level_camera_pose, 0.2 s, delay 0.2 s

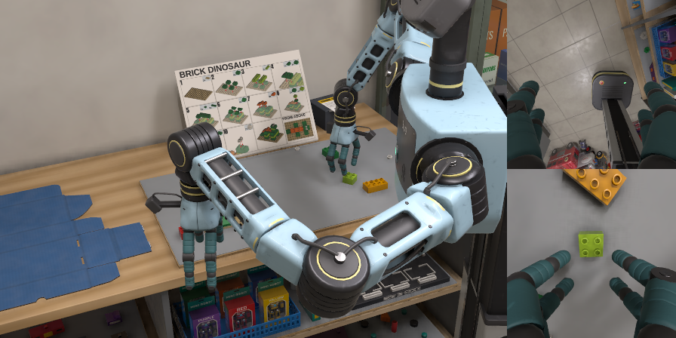R 221 952 1693, -1 100 0, -53 -1 -85, 45, tips 19 -31 131, 19 30 131, -19 30 131, -19 -30 131. L -114 715 955, 0 100 0, 6 0 100, 112, tips 19 66 131, 19 -66 131, -19 -66 131, -19 66 131. Base. Camera 1012, -2 49 87, 100 4 0
R555738673499600500447499415045t500500500i500500500m500500500r500500500 L472679489500600500506500600112t500500500i500500500m500500500r500500500 B500500500

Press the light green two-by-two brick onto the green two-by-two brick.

R556745673500600500447500415026t500511498i500484497m500484497r500516497
